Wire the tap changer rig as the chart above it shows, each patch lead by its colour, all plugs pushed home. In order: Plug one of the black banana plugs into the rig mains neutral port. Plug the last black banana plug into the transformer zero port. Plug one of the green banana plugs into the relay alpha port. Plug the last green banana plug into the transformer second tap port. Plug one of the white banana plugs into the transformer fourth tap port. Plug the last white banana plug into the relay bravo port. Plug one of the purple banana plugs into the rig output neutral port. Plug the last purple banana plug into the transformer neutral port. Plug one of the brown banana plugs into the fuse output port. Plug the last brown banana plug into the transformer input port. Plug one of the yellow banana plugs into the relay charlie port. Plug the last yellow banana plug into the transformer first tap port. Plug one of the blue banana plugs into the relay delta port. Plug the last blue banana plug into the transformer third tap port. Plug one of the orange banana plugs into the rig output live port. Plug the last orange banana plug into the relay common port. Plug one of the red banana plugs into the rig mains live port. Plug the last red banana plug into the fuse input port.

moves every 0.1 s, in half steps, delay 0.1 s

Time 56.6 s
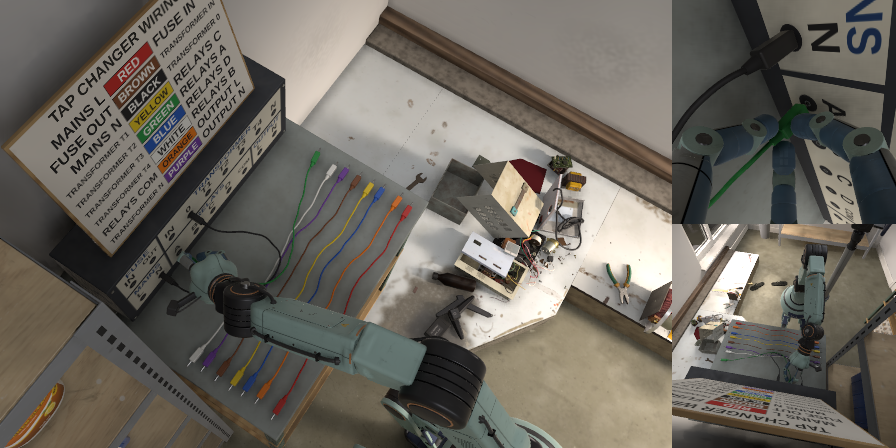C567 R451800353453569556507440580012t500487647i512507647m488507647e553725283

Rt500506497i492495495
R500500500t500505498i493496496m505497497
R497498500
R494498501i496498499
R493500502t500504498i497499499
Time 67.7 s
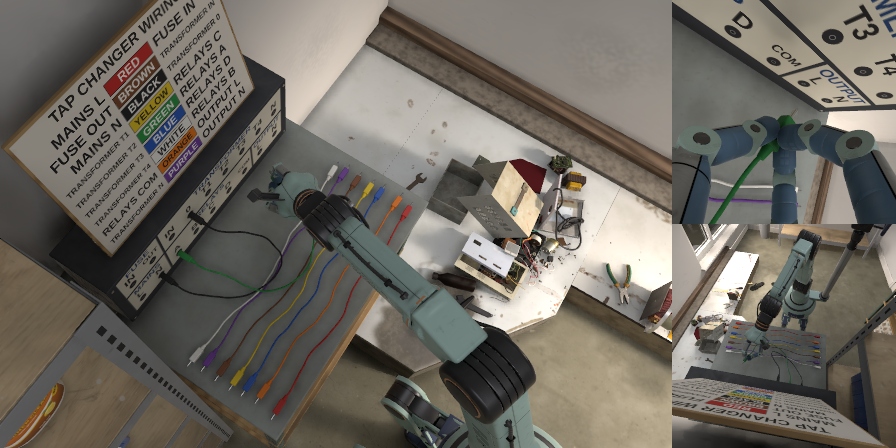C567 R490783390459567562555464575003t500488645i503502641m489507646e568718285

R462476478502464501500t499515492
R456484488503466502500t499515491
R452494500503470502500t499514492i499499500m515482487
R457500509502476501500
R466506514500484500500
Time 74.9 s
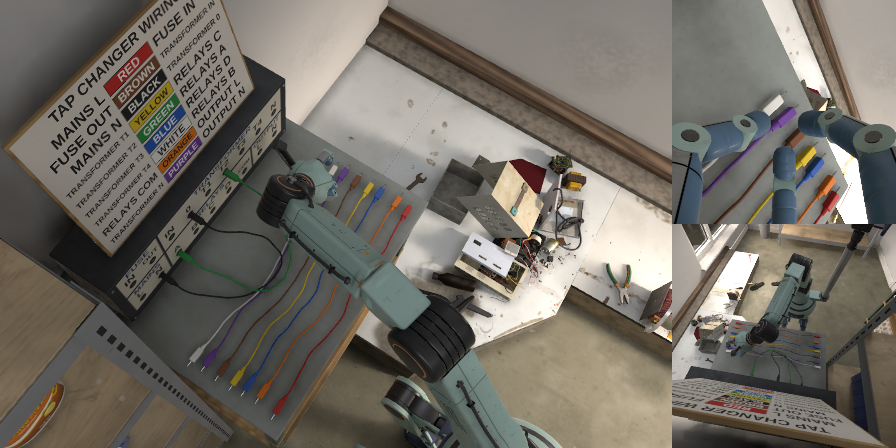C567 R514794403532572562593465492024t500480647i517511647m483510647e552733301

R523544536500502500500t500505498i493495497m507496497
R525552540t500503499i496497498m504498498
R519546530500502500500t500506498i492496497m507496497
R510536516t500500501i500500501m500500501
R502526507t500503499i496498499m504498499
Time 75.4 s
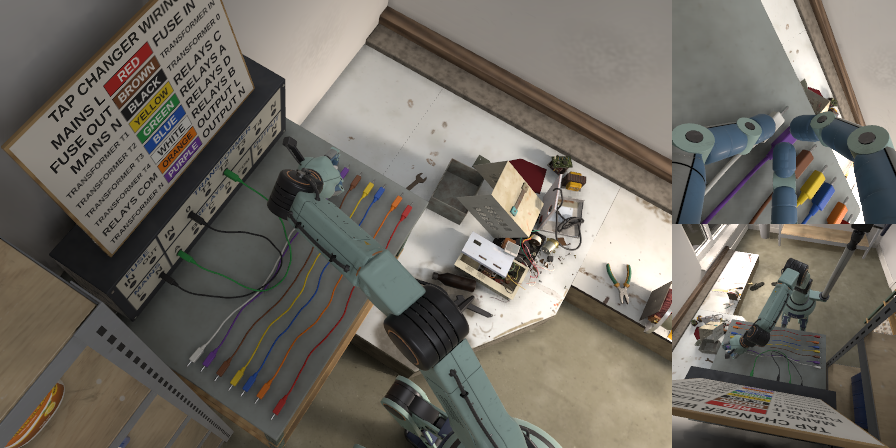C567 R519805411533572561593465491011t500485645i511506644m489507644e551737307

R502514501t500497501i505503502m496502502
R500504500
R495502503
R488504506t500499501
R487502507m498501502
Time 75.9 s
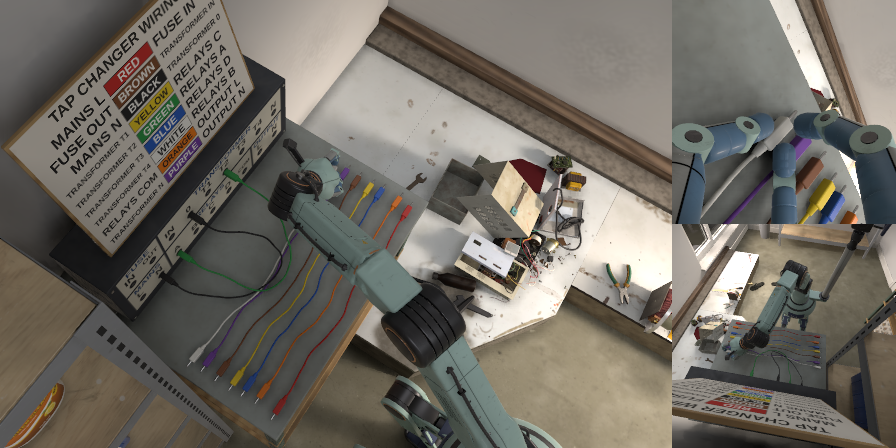C567 R519808412533572561593465491018t500483646i515509646m486508646e550739308

R487500507m499501501
R492500504m499500500
hold
R500492500
R500482500
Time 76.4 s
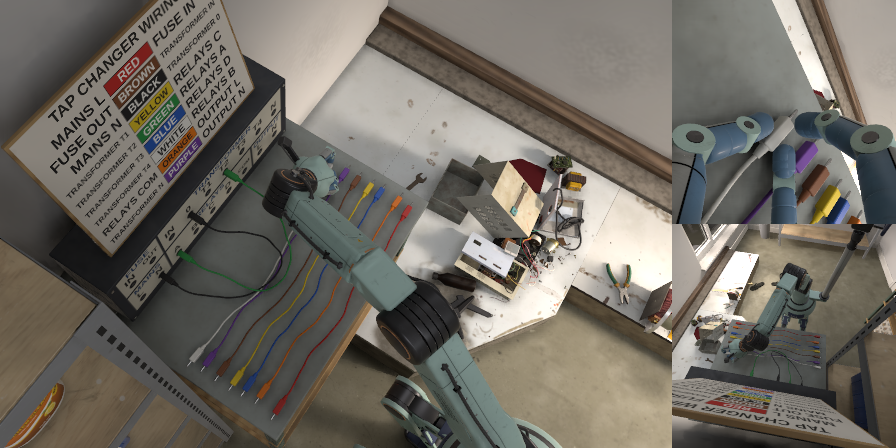C567 R516808413533572561593465491019t500482647i515509646m484509647e549741309

R500478500
R500478497t500497500i503501500m498501500
R494484485
R488490473m498501500
R490496480m499501500
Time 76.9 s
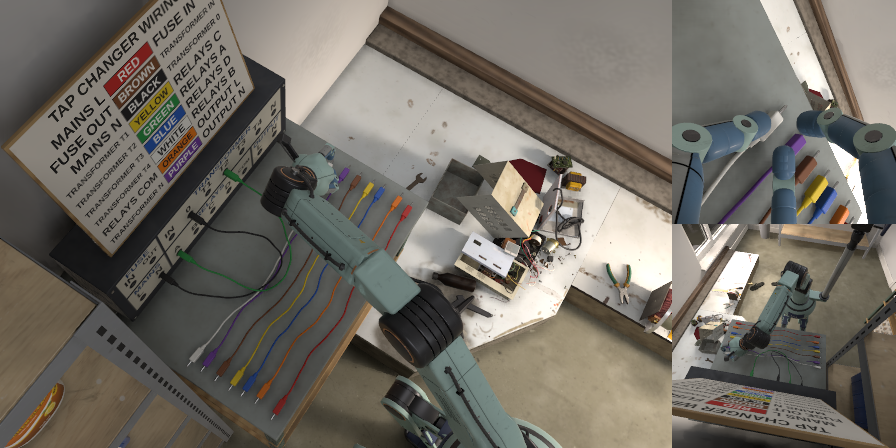C567 R515803411533572561593465491024t500480647i517510646m483510646e550739308

R498498493
hold
R500500500
R500502503
R507514513500498500500
R514526524500496500500
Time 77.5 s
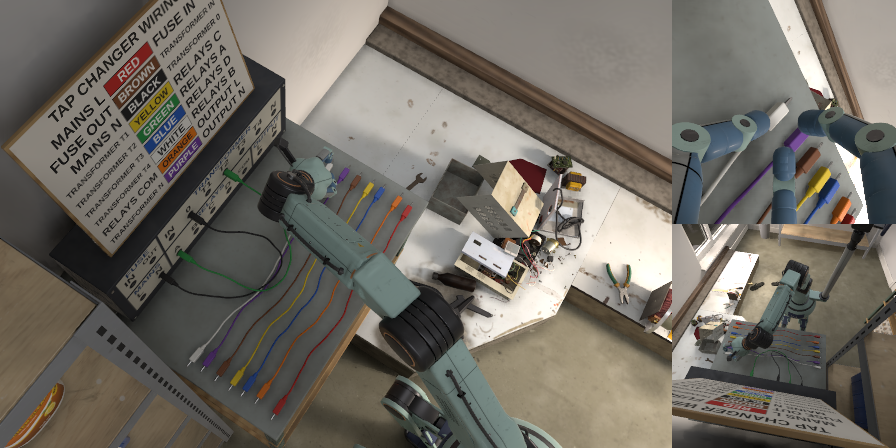C567 R515803409533572561593465491025t500480647i518510646m482510646e550738306

R512530520
R504528508
R502518501
R500510500
hold
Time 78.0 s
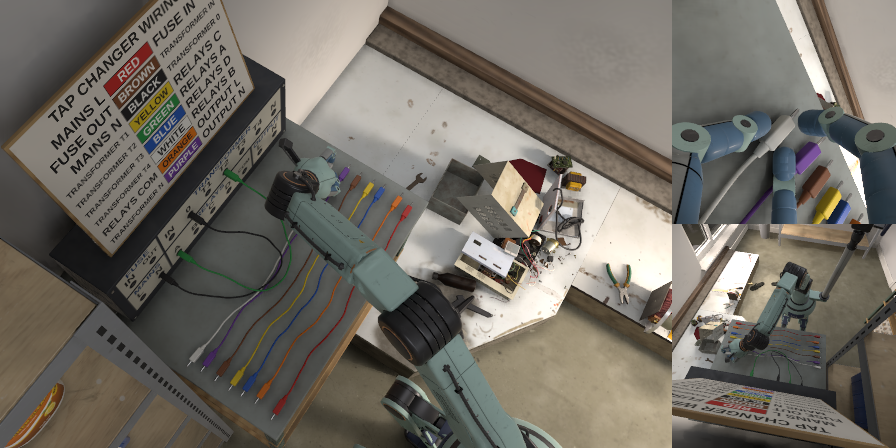C567 R517809413532572562593465492024t500480646i518510646m482510646e550740309

hold
Rt500503501i496498500m504497500
hold
Rt500503500
Rt500504500i496498500m504497500
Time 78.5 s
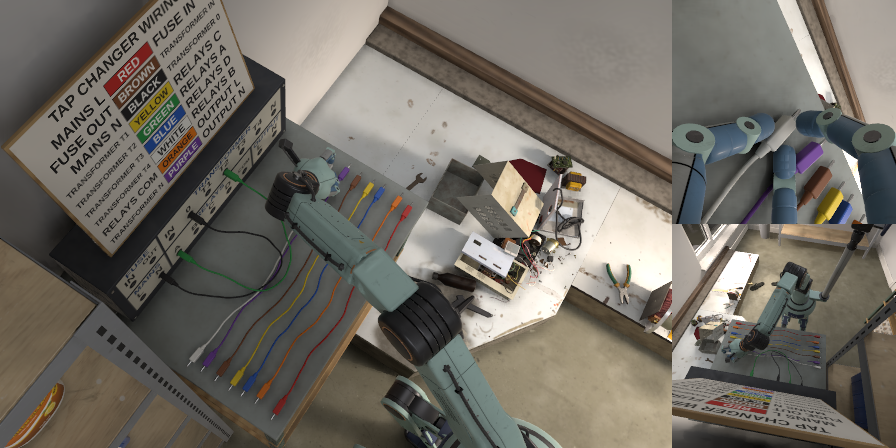C567 R517810413532572562593465492018t500484646i516509646m485509647e550740309

Ri496498500m504497500
R500502500500500500500t500498501i496498500m499500500
Rt500505498i493496497m508494496
Rt500512494i486492491m516490490
Rt500516492i483490488m520487487
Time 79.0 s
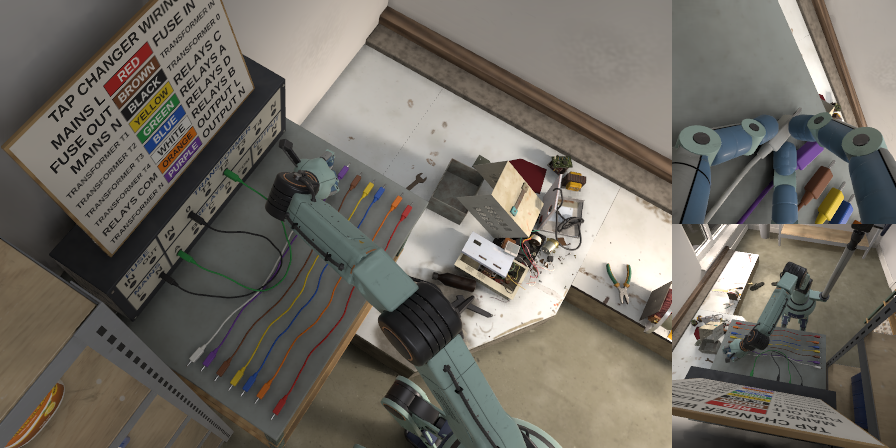C567 R517810413532572562593465492011t500486646i510506646m487508647e550740309

R502492501t500509496i493496496m512491493
R501482498t500509496
R498472496t500508496i498499499m511491493
R497468495t500507496m510491493
R498478496t500507497i499500500m509492495
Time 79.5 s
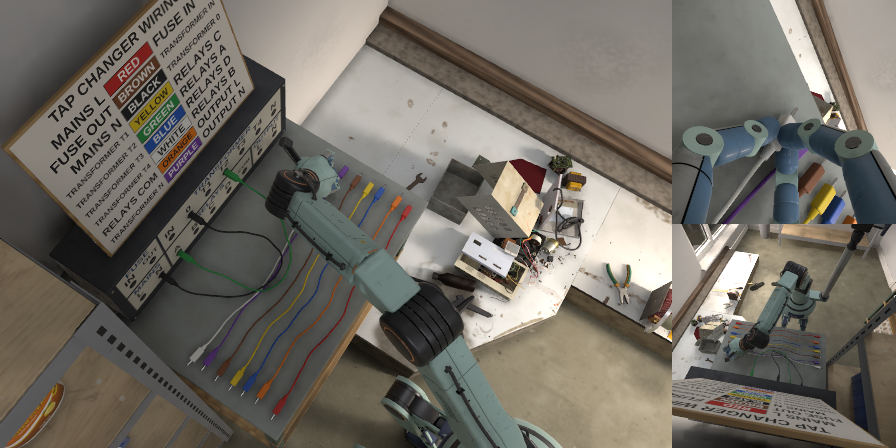C567 R517806412532572562593465492003t500488646i503502642m490509646e550739308

Rt500506497i500500501
hold
Rm508492495
R498498499500498500500i499499499m509492495
R494490498502484501500t500509495i495497496m512490492
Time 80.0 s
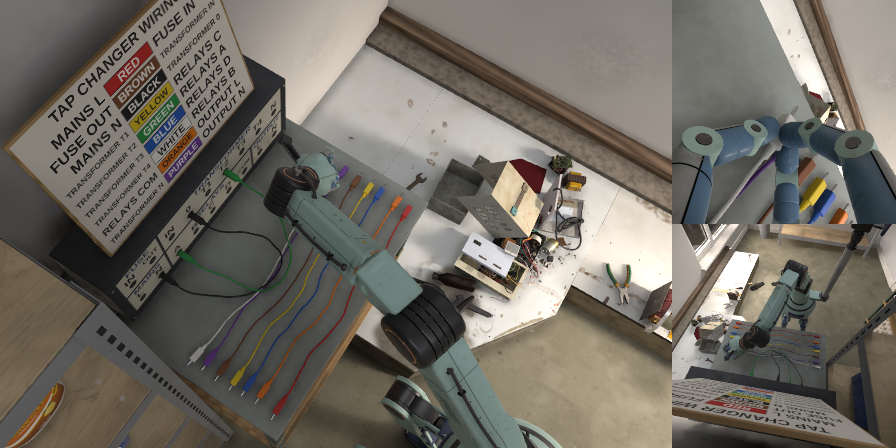C567 R516804412532572562593465492004t500488646i504502643m490509647e550739307

R488480496504470501500
R486476492504466501500t500510495i494497496m513490491
R486474492504464501500t500511495i494497496m514489491
R487474495504464501500t500513493i492495494m517488488
R487474495503464502500t500511494i494496496m515489490
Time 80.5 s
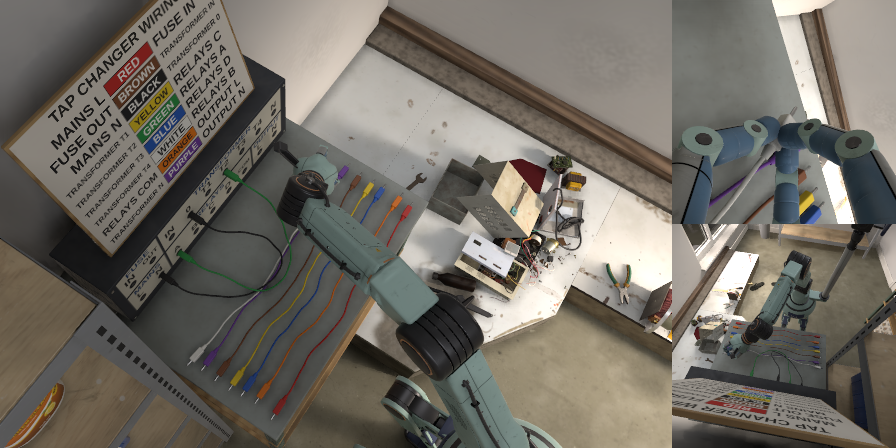C567 R513799411515570570593465514003t500488646i503502642m490509646e556731301

R485476493503464502500t500510495i495497497m514489491
R484474495504464501500t500511494m514488490
R484474495504464501500t500513493i493496495m517487488
R484476495503464502500t500510495i495497497m513489491
R485474493503464502500t500511494m514488490
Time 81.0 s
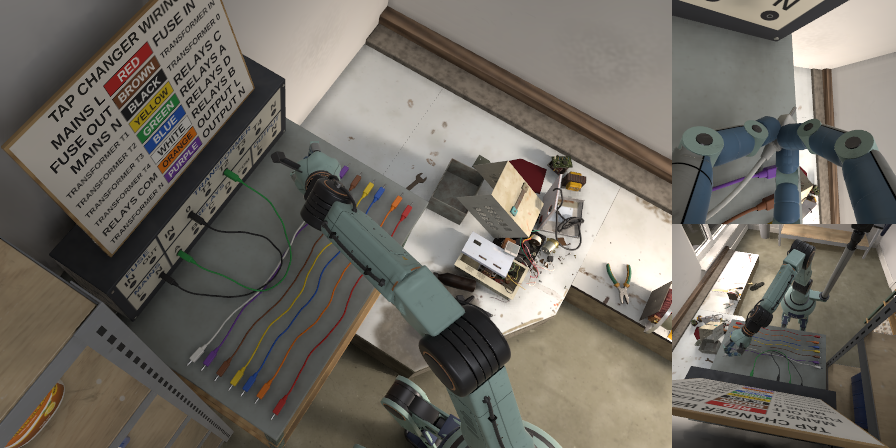C567 R508792409489567574583465544002t500489646i503502641m490509646e563724295

R487474495503464502500t500512493i493496495m516487488
R485476496504462501500t500510495i496497498m513488491
R484474495504462501500t500511495i495497497m514488490
R484474495504464501500t500513493i493496495m517487488
R482474496504464501500t500515492i491495494m519486487
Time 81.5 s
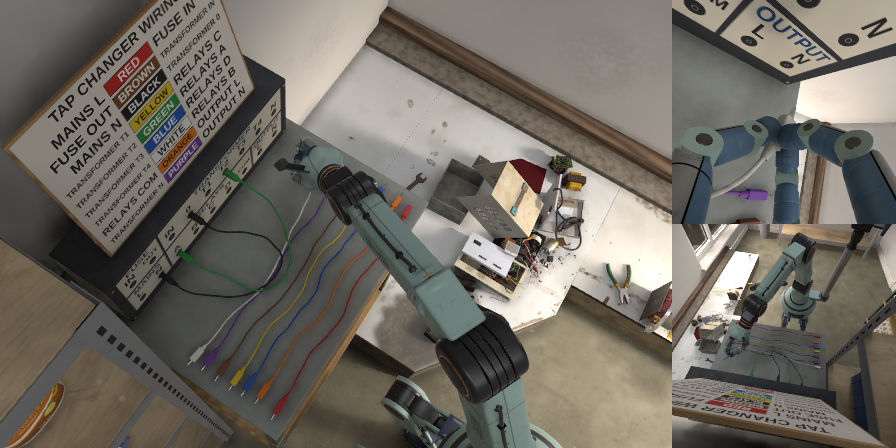C567 R503784408464564568564464568002t500488646i503501641m490509646e567721292

R480474500504462501500i491495493m519485486
R476476501504462501500i491495494
R467482507503462502500t500514492i492495494m518486487
R462490513503464502500
R462498519504474501500
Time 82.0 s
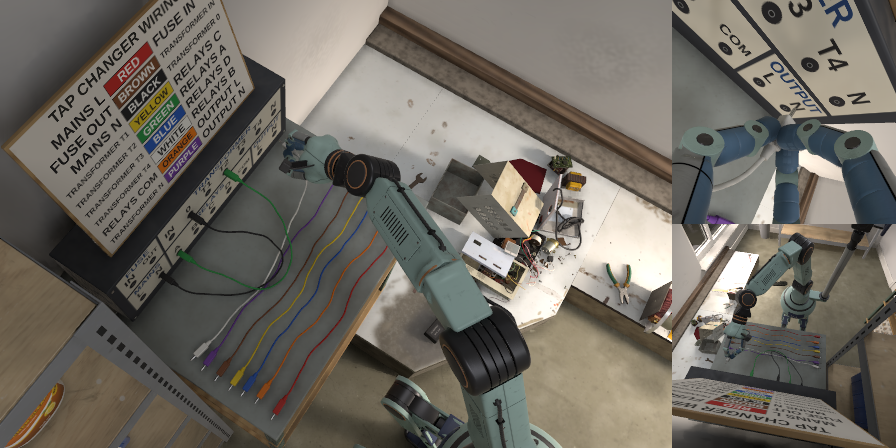C567 R496778408442561554538462584002t500489646i502501641m490509646e568722296

R468504518504484501500
R481506511502492501500t500512494i495497497m515487489
Rt500509495i498498499m512489491
R500500500
hold
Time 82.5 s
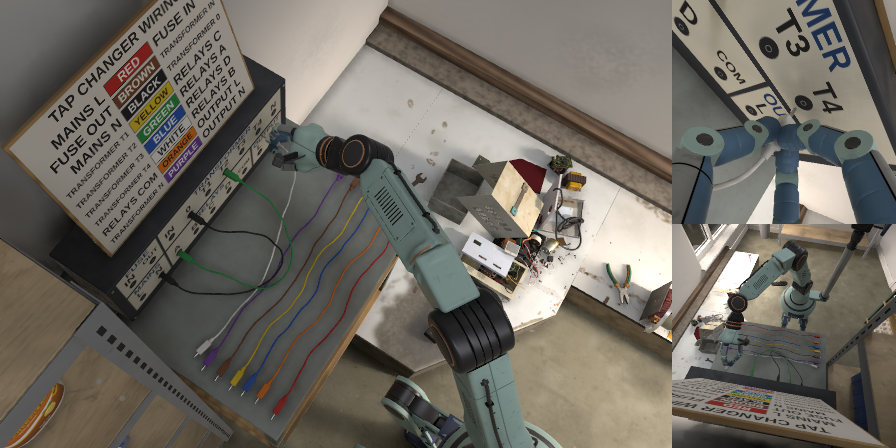C567 R489778411435560546526460588002t500488646i502501641m490509646e566727303

hold
R499498502502500504500
R498496506503502505500
R498498506502502504500t500511494i497498498m513488491
R495500503
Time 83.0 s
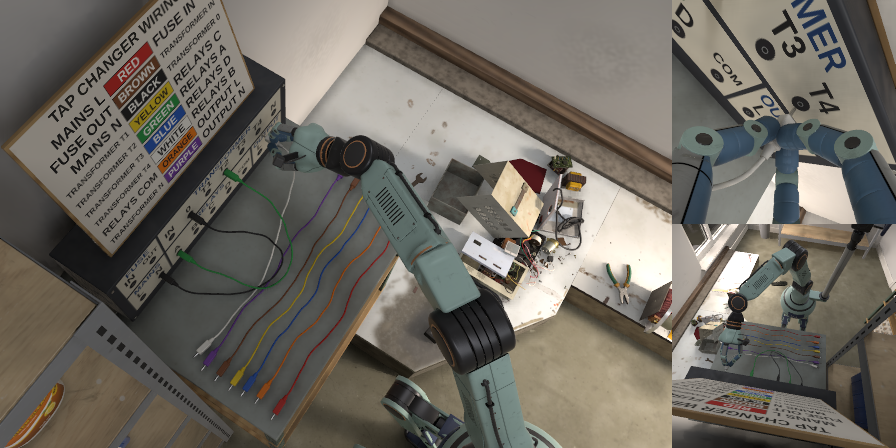C567 R489778411434558548528460587002t500488646i503501641m490509646e566727303

R493500505
R492500504
R492500504
R493498505
R495500503
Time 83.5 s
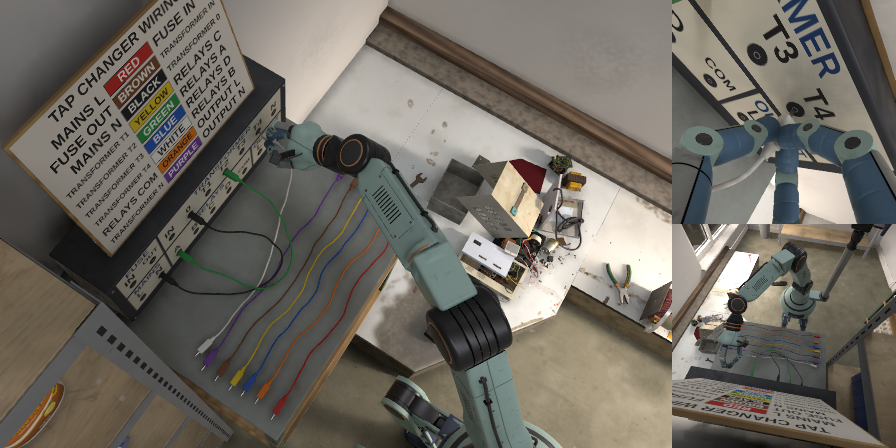C567 R487778413433557548528460587002t500488646i502501641m490508646e565728304

hold
Rt500513493i496497497m515486489
Rt500515492i494496496m517485487
Rt500516491i492495495m519484485
R495502503502498501500
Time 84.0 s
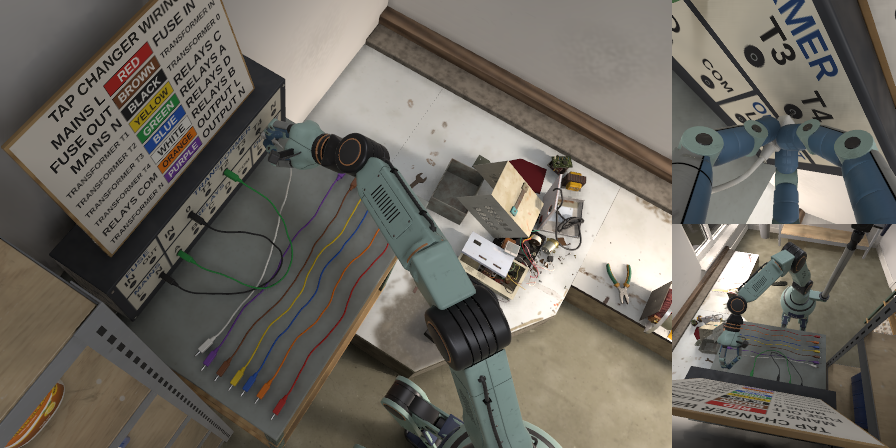C567 R487778413433557548528460587002t500488646i502501641m490508646e565728305

R489502507
R487504510502498501500i493495495
R485504509
R484504510i494496496m519485486
R483504509
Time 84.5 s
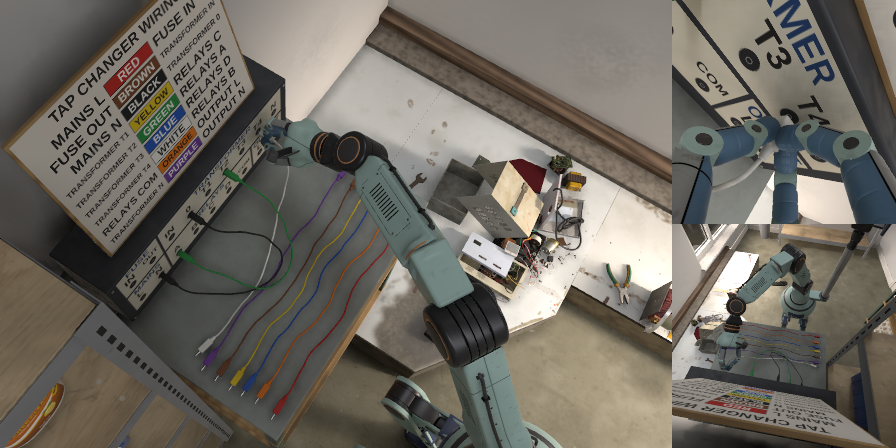C567 R485778414432556548527459587001t500488646i501500640m490507646e564730306

R487504507
hold
Rm520485485
hold
Rt500512494i496497498m516489490
R496502502t500504498i499499499m506496497
R501500498t500499500i501501500m499500500
R502500497t500497500i503502500m497501500
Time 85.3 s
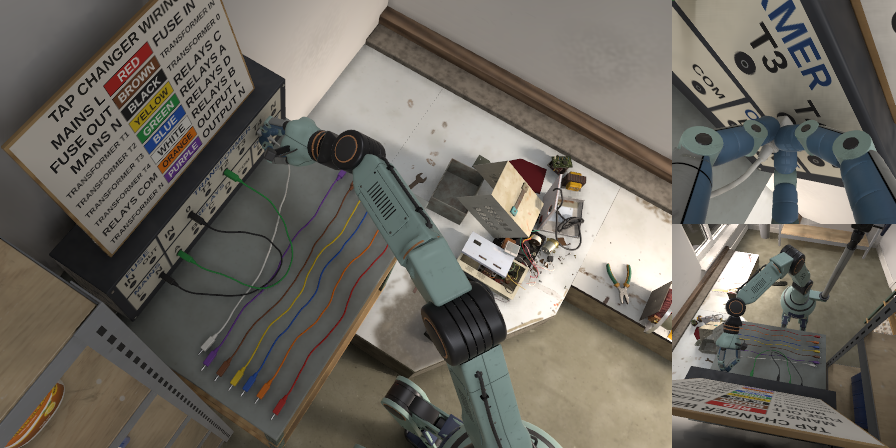C567 R485778415432556548527459587002t500488646i501500641m489508646e564730307

R505498497t500500499i501500500m500499500
R509496495t500498500i502501501m499500500
R515492491t500495500i506503501m496502499
R522486484t500493500i510506503m494502499
R530478481500498500500t500496501i511507505m495501500
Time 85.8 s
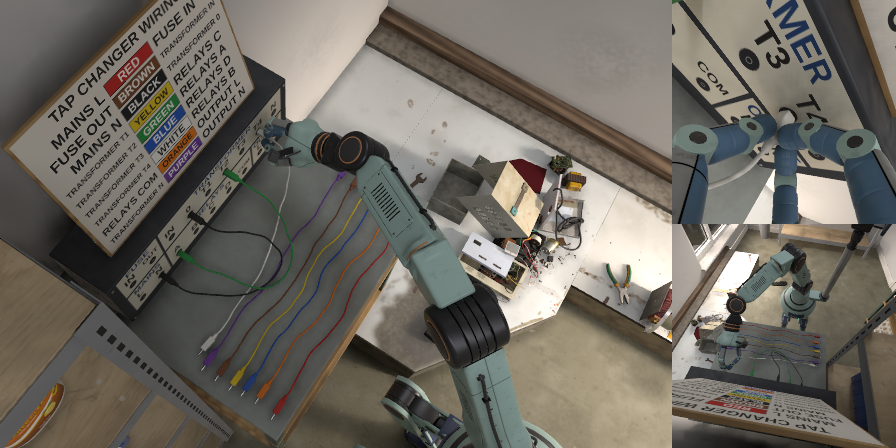C567 R487777413432556548527459587008t500484646i504502641m487509647e565728305

R536466477500488497500i509506505
R537464476501476496500i506504503
R523472467501470496500
R503484454501466496500i502501501
R486496443499464494500t500499500m501500500
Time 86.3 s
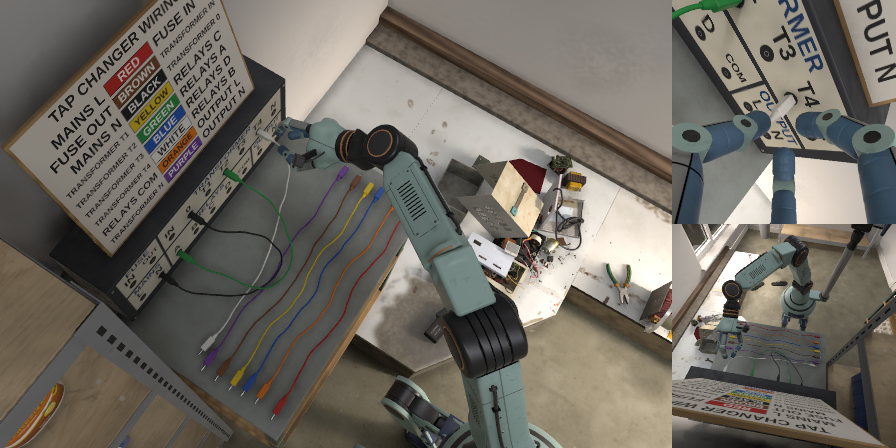C567 R495769406427557538514458590024t500480647i516510646m482510647e570724301

R477504436499464494500
R472506432499464494500
R470506431502462494500
R471506434502464494500
R469506433499464494500
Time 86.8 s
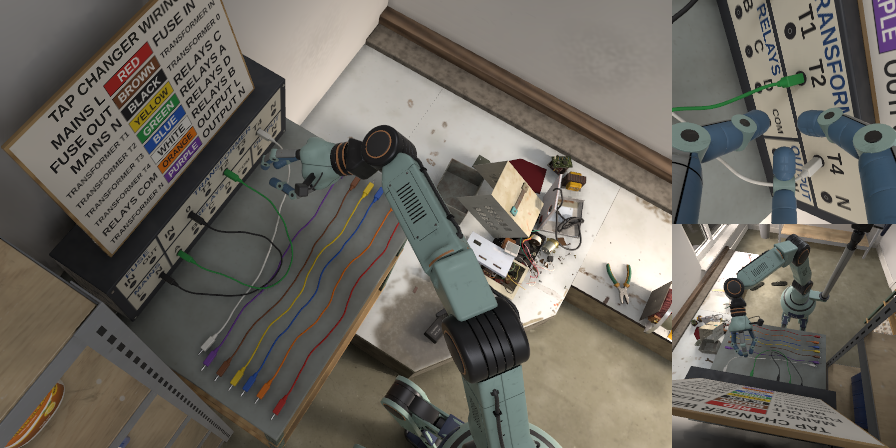C567 R489769388422561513481457588025t500479647i517510647m482510647e569723299

R472506432499464494500
R472508432499462494500
R471506434499464494500
R469506433499464494500
R469506433501464496500
